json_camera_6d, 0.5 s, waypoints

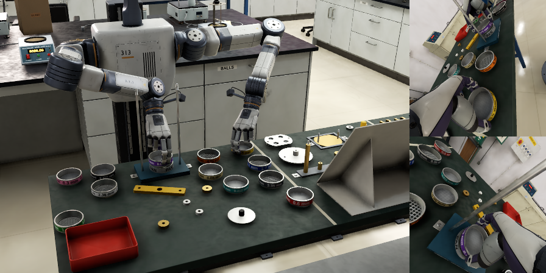R -144 61 1571, -7 91 41, 34 40 -85, 72, tips 15 5 125, 24 91 126, 6 93 125, -10 43 56, -22 42 51. L 139 33 1713, 8 92 39, 52 -37 77, 77, tips 15 -1 124, 24 -92 126, 6 -92 125, -10 -40 66, -21 -39 60. Base. Camera 800, -1 -90 -43
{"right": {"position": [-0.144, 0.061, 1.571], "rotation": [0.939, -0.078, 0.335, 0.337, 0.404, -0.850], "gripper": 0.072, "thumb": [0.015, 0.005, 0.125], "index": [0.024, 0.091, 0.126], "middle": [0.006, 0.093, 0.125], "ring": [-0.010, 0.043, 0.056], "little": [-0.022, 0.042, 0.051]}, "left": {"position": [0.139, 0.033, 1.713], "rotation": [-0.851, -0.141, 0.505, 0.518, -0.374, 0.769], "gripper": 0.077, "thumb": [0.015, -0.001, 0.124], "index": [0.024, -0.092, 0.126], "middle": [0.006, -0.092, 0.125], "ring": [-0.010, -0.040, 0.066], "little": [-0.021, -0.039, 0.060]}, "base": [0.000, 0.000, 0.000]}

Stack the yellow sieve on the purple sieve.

{"right": {"position": [-0.143, 0.069, 1.575], "rotation": [0.939, -0.078, 0.335, 0.337, 0.404, -0.851], "gripper": 0.058, "thumb": [0.015, 0.018, 0.124], "index": [0.023, 0.089, 0.126], "middle": [0.007, 0.085, 0.125], "ring": [-0.010, 0.043, 0.056], "little": [-0.021, 0.041, 0.051]}, "left": {"position": [0.139, 0.034, 1.714], "rotation": [-0.852, -0.141, 0.505, 0.518, -0.374, 0.769], "gripper": 0.059, "thumb": [0.016, -0.023, 0.124], "index": [0.023, -0.082, 0.126], "middle": [0.006, -0.081, 0.124], "ring": [-0.010, -0.040, 0.060], "little": [-0.021, -0.040, 0.054]}, "base": [0.000, 0.000, 0.000]}
